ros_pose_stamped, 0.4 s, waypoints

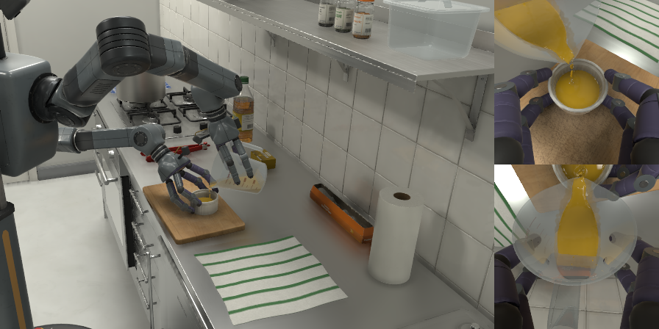R 349 -600 148, 13 -34 -93, 81 58 -10, 106, tips 22 -64 177, 22 61 176, -22 56 176, -22 -59 176. L 291 -505 52, -7 -79 -61, -100 9 0, 79, tips 22 51 176, 22 -47 176, -22 -45 176, -22 48 176. Camera -1006 -1145 837, 85 32 -42, 37 -93 3
right_pose: {position: {x: 0.3493, y: -0.5998, z: 0.1480}, orientation: {x: 0.440, y: 0.879, z: -0.126, w: 0.135}}
right_gripper: {position: 0.1059}
right_thumb: {thumb_x: 0.0222, thumb_y: -0.0645, thumb_z: 0.1766}
right_index: {index_x: 0.0221, index_y: 0.0606, index_z: 0.1762}
right_middle: {middle_x: -0.0221, middle_y: 0.0558, middle_z: 0.1765}
right_ring: {ring_x: -0.0221, ring_y: -0.0585, ring_z: 0.1762}
left_pose: {position: {x: 0.2911, y: -0.5052, z: 0.0516}, orientation: {x: 0.607, y: -0.662, z: 0.296, w: 0.326}}
left_gripper: {position: 0.0794}
left_thumb: {thumb_x: 0.0223, thumb_y: 0.0514, thumb_z: 0.1758}
left_index: {index_x: 0.0221, index_y: -0.0472, index_z: 0.1760}
left_middle: {middle_x: -0.0221, middle_y: -0.0445, middle_z: 0.1758}
left_ring: {ring_x: -0.0221, ring_y: 0.0479, ring_z: 0.1757}

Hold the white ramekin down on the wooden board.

right_pose: {position: {x: 0.3538, y: -0.6075, z: 0.1432}, orientation: {x: 0.442, y: 0.892, z: -0.078, w: 0.051}}
right_gripper: {position: 0.0912}
right_thumb: {thumb_x: 0.0221, thumb_y: -0.0526, thumb_z: 0.1772}
right_index: {index_x: 0.0221, index_y: 0.0384, index_z: 0.1758}
right_middle: {middle_x: -0.0221, middle_y: 0.0386, middle_z: 0.1760}
right_ring: {ring_x: -0.0221, ring_y: -0.0384, ring_z: 0.1755}
left_pose: {position: {x: 0.2912, y: -0.5052, z: 0.0462}, orientation: {x: 0.607, y: -0.663, z: 0.295, w: 0.323}}
left_gripper: {position: 0.0650}
left_thumb: {thumb_x: 0.0221, thumb_y: 0.0388, thumb_z: 0.1748}
left_index: {index_x: 0.0221, index_y: -0.0238, index_z: 0.1722}
left_middle: {middle_x: -0.0221, middle_y: -0.0222, middle_z: 0.1720}
left_ring: {ring_x: -0.0221, ring_y: 0.0229, ring_z: 0.1717}
